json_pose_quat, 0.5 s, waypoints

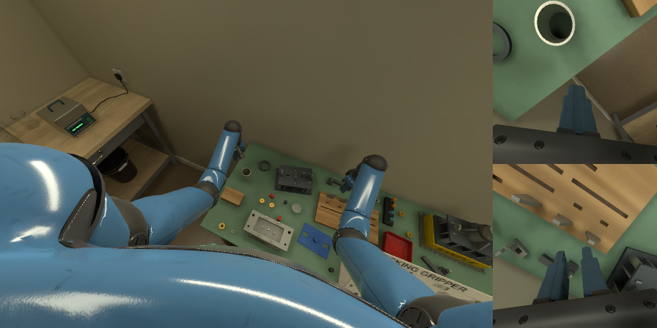R 555 -348 127, 1 0 -100, -57 82 -1, 21. L 592 216 119, 1 0 -100, -50 86 0, 0. Base. Camera 97 18 902, 51 14 -85, 27 -96 0
{"right": {"position": [0.555, -0.348, 0.127], "rotation": [0.003, -0.299, 0.954, -0.002], "gripper": 0.021}, "left": {"position": [0.592, 0.216, 0.119], "rotation": [0.003, -0.261, 0.965, 0.000], "gripper": 0.000}, "base": [0.000, 0.000, 0.000]}

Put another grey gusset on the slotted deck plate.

{"right": {"position": [0.533, -0.420, 0.117], "rotation": [0.001, -0.603, 0.798, -0.004]}}
